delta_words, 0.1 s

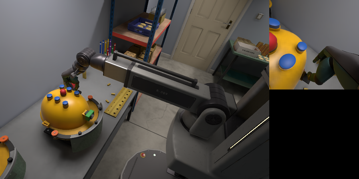R -237 567 609, 10 99 -4, -92 11 37, 18, tips 15 22 122, 15 73 123, 6 36 86, -8 31 78, -18 32 70. Base. Camera 782, 12 65 75, 98 -18 0

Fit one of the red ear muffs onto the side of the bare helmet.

R down 5 near 1 open 1t500500500i500500500m500500500r500500500l500499500 B500500500
